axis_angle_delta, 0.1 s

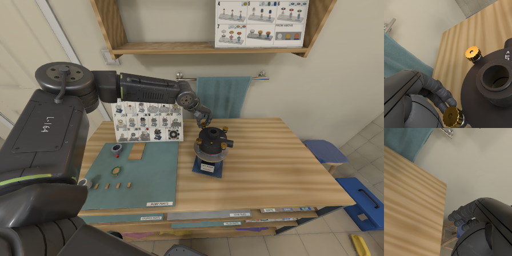R 419 -384 383, 0 0 -100, 100 0 0, 81, tips 13 -10 103, 18 89 104, 3 90 105, -11 90 102, -24 88 86. L 584 116 227, -1 2 -100, -80 60 2, 25, tips 13 -20 105, 20 -58 105, 5 -58 105, -8 -33 54, -18 -33 49. Base. Head 18 42. Camera 133 25 616, 71 23 -67, 31 -95 0

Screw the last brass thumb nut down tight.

right position: 0.0 0.0 0.0; rotation: 0.99 -0.14 -0.02 0.1
left position: 0.1 -0.1 0.1; rotation: -0.01 -0.03 1.00 33.5; gripper: 2.5; thumb: -0.1 0.0 0.0; index: 0.0 0.1 0.0; middle: 0.0 0.0 0.0; ring: 0.0 0.0 0.1; little: 0.0 0.0 0.0
base: 0.0 0.0 0.0
